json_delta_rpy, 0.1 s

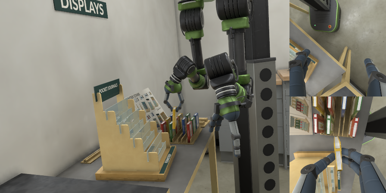R 277 -79 207, 2 -6 -100, -92 40 -5, 9, tips 0 -12 145, 12 14 146, -12 14 146. L 281 462 206, 0 -26 -97, 0 97 -26, 126, tips 0 75 145, 12 -74 147, -12 -74 147. Base. Camera 665 1210 504, -18 -97 -16, -97 20 -11

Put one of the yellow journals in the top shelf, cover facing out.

{"right": {"position": {"x": 14.3, "y": 16.1, "z": 11.7}, "rotation": {"roll": -0.1, "pitch": -0.6, "yaw": 1.3}, "grip": 0.00}, "left": {"position": {"x": 0.1, "y": 0.3, "z": -0.2}}}
